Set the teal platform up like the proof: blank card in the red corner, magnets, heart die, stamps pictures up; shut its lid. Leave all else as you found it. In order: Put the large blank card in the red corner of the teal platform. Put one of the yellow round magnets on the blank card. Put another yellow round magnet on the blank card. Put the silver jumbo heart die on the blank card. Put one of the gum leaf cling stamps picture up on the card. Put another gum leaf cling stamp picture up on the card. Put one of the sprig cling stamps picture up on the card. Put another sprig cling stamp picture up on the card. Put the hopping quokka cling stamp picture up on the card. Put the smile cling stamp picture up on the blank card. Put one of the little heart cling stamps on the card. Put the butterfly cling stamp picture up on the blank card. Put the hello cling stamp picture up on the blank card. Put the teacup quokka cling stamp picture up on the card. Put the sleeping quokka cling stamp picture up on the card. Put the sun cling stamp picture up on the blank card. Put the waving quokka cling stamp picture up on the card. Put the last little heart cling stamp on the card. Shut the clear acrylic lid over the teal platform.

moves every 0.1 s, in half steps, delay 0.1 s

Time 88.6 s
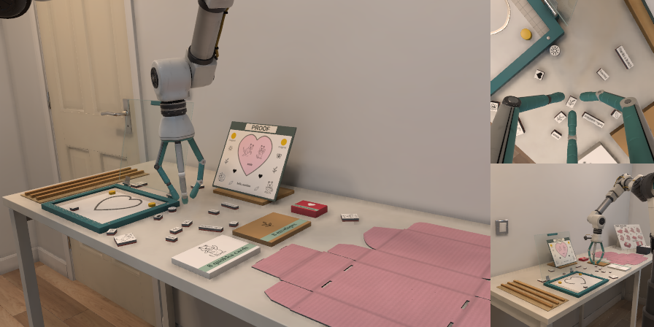C514 R465583508503600503593499462030t500478699i518511699m482511699e484440454

R638510457495508506500e495490466
R606522466e501510487
R565532478e506522503
R529530489e508526510
R505520497499500499500
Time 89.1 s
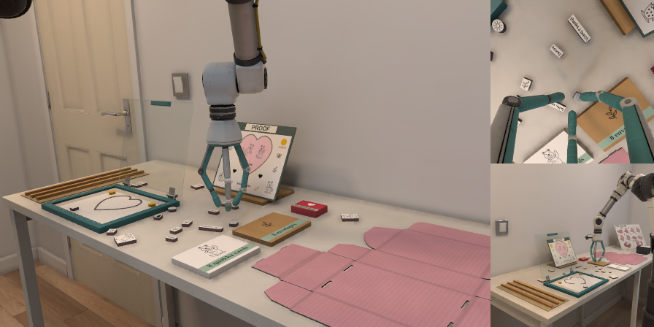C514 R486588501500600500591500459030t500478699i518511699m482511699e484440451

hold
R496500499
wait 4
R496498502
hold
hold
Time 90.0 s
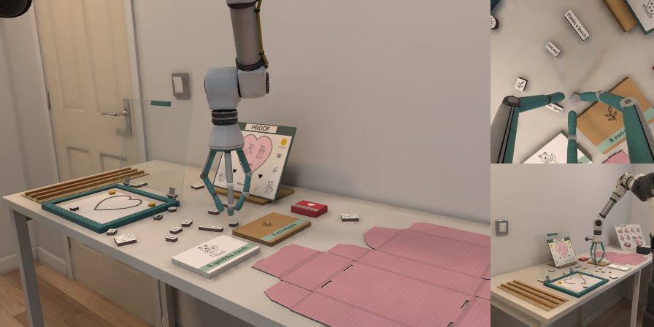C514 R486589501500600500591500459030t500478699i518511699m482511699e484441452

hold
R496506502
R496514502500502500500
R497526500
R497534500
R496534499500502500500
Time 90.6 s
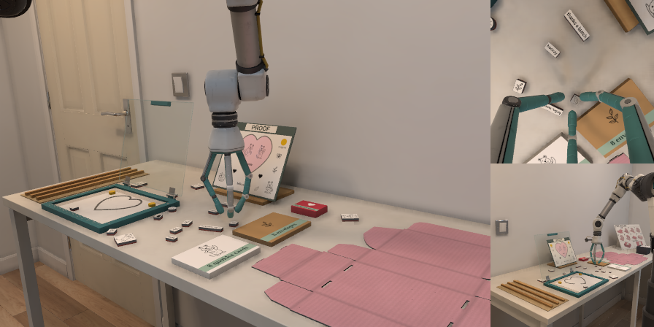C514 R486591501500600500591500458030t500478699i518511699m482511699e485442453

R496528499
R496516499
hold
hold
hold
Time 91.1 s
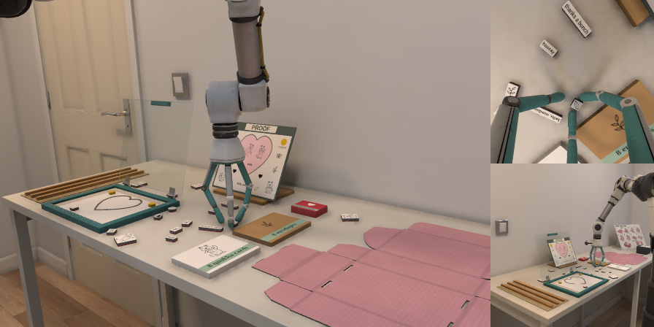C514 R486597501500600500591500458030t500478699i518511699m482511699e485446456

R497500500t500502500i499499500m502499500
Rt500504500i497498500m504498500
Rt500504500
Rt500504500i497498500m504498500
Rt500504500i497498500m504498500
Rt500504500i497498500m504498500
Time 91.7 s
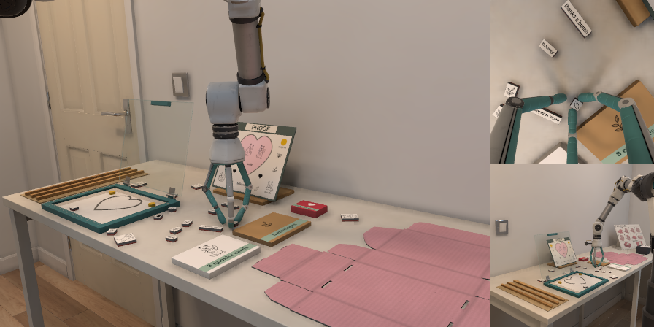C514 R486597501500600500591500458021t500484699i515509699m486508699e486446456

Rt500504500i501501500m499500500
Rt500504500i501501500
Rt500504500m499501500
Rt500504500
Rt500504500
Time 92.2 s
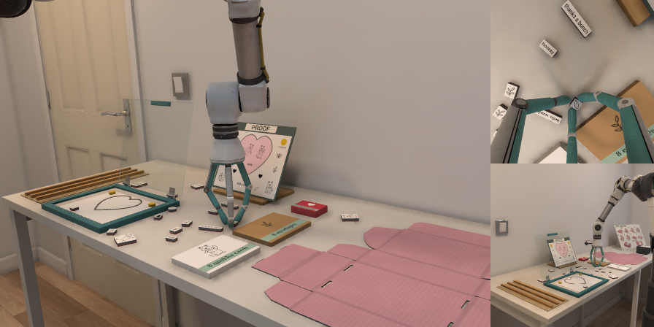C514 R486597501500600500591500458017t500491699i516509699m486508700e486446456

Rt500504500
Rt500504500
R496496499t500501500i498499500m503499500
R496482499t500504498i492496498m508495497
R492464500501504499500t500502500i496498500m504497500
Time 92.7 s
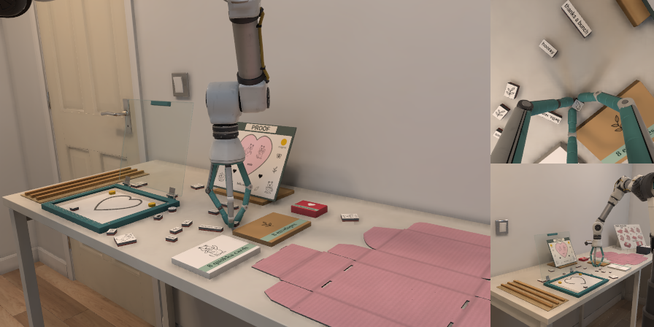C514 R486597501500600500591500458012t500496699i515508699m487508700e485446456

R472438504501516499500t500502500i497499499m503498499
R444422511500532500500t500504499i494497498m507497498
R408430519500556500500
R377452526499574501500t500504498e498492511
R356476532500588500500e506520527
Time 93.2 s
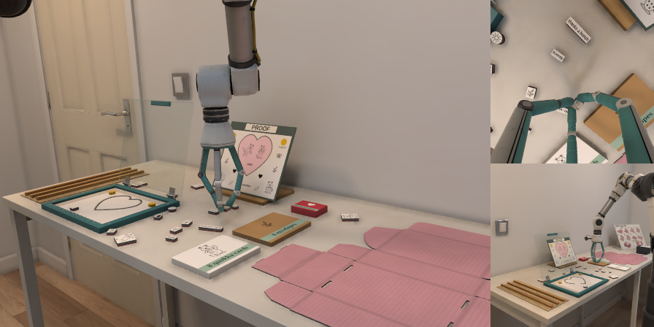C514 R477585503500600500580500440009t500497699i514508699m488507700e484438453

R349490533500594500500e512548532
R346496534500598500500i493497498
R343498534500600500500
R339498535500602500500
R335498537500604500500
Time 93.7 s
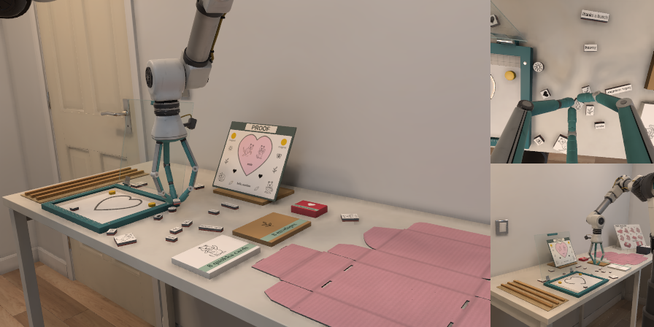C514 R446583510500600500527500404009t500497699i514508699m488507700e486451462

R333498536500606500500m507498497
R333498536500606500500
R339502533500602500500
R350510532500594500500
R381520525500574500500
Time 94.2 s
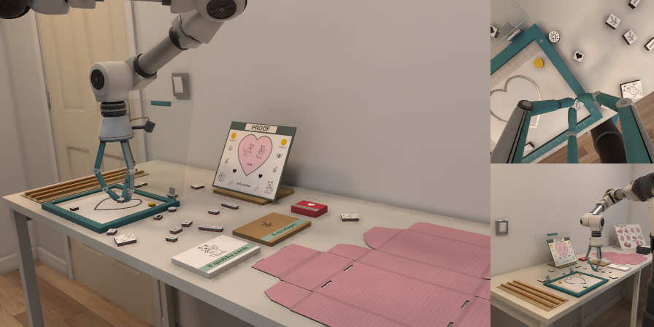C514 R416584517500600500462500408009t500497698i514508699m488507699e485471480

R423530514500548500500
R461530505501526501500
hold
hold
hold
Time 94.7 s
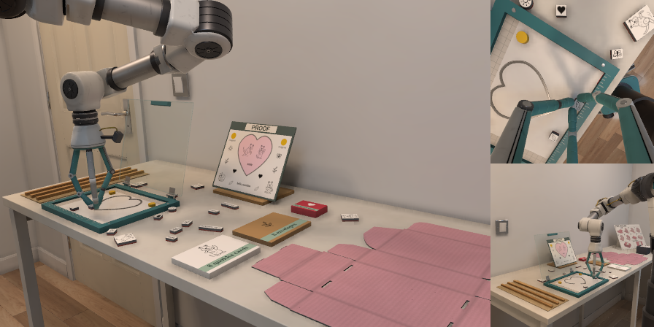C514 R400589521500600500432500426009t500497698i514508699m488507699e478487493

hold
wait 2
R500498497
R501500496
hold
hold
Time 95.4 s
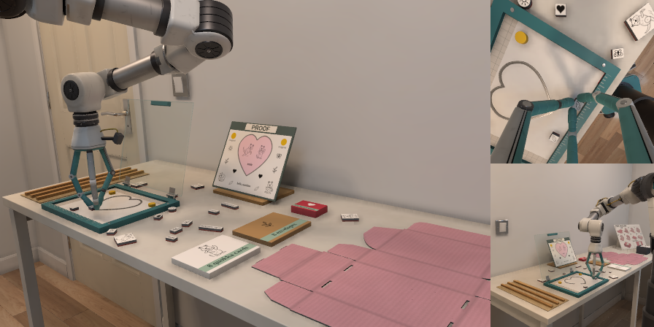C514 R400589521500600500432500426009t500497698i514508699m488507699e479487492

Rt500502499i492498497
hold
hold
R499506499500498497500
R499514499500496497500e497500506
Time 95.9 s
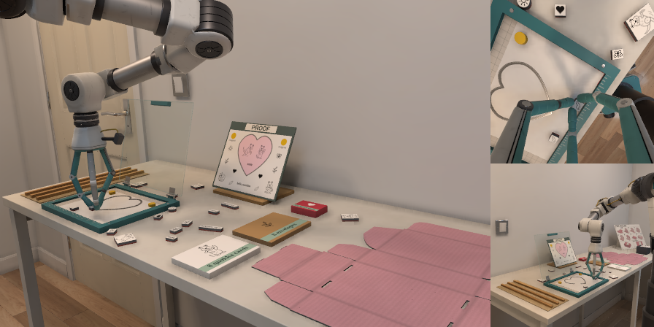C514 R400589521500600500432500426009t500497698i514508699m488507699e479487492

R499522499
R499522499
R499520499
R499514499
hold
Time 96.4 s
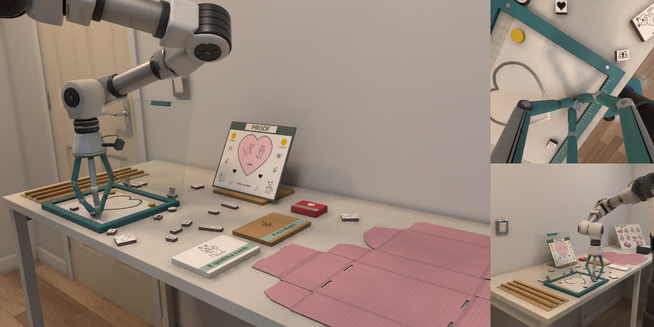C514 R401594521501600500434501425009t500497698i514508699m488507699e478488494

hold
hold
R498498496t500502500i495498499m506499499
Rt500501500i498499500m502500500
Rt500499500i501500500m499500500
Rt500498500i501501500m499500500
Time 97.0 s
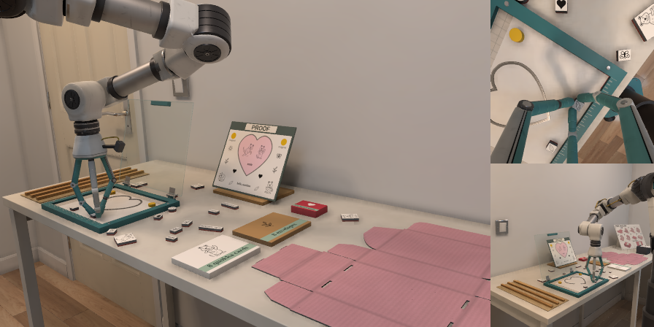C514 R401594521501600500434501425010t500497699i515508699m487508700e478489494

Rt500498500i501501500m498501500
Rt500497500i502501500
Rt500492500i505503500m495503500
Rt500487501
Ri502502500m498502500
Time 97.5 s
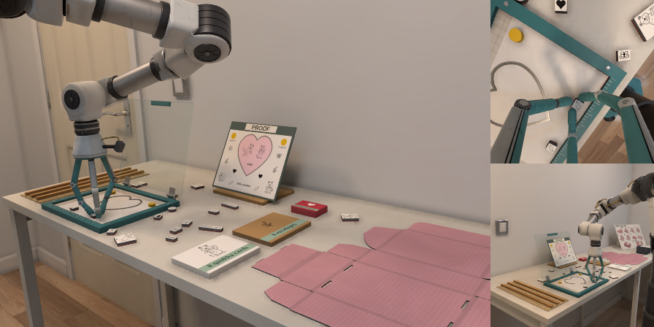C514 R401594521501600500434501425019t500492699i518510699m484509700e478489494

Rt500494500i499500500m501500500
R499496499t500498500i498499500
R499484499i497498500m501499500
R504468496500496500500
R526450483500482500500
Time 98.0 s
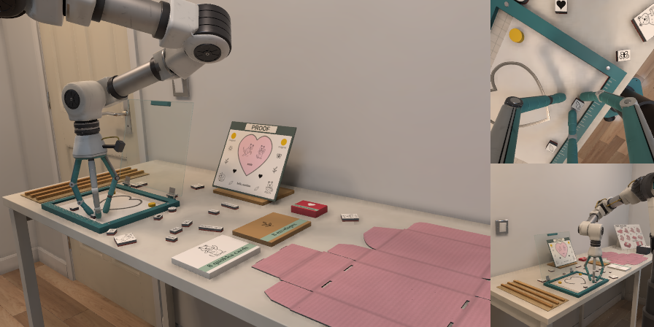C514 R401593521501600500434501425027t500481699i518510699m483510699e478488493

R554444467500466500500
R592454448500444500500
R618470434500428500500
R636486423499418501500
R640494422499412501500
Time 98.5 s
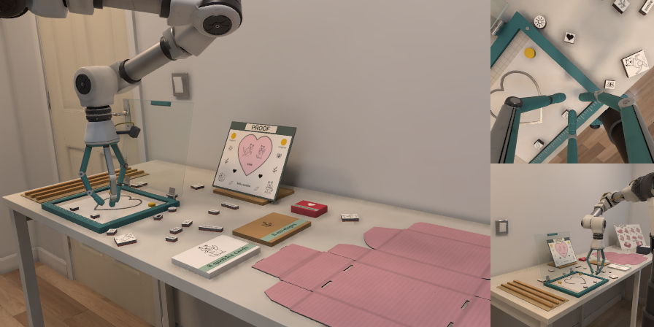C514 R416585513501600500461500408026t500481699i517510699m483510699e486467475

R643496422500412500500
R642498423500412500500e489370407
R631500429500418500500e483390429
R616508437500428500500
R580518456500448500500
